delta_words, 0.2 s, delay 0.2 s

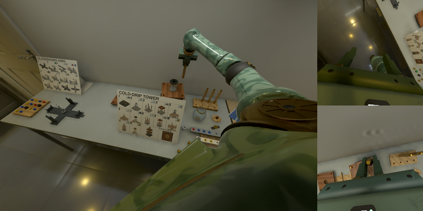R 187 360 697, 9 88 46, 98 0 -20, 17. L -497 191 -68, -22 93 30, 81 0 58, 78. Base. Head -36 49. Camera 692, 0 75 66, 100 0 0

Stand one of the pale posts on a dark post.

R left 6 down 22 away 3 tipaway 0 close 17 L right 1 B500500500
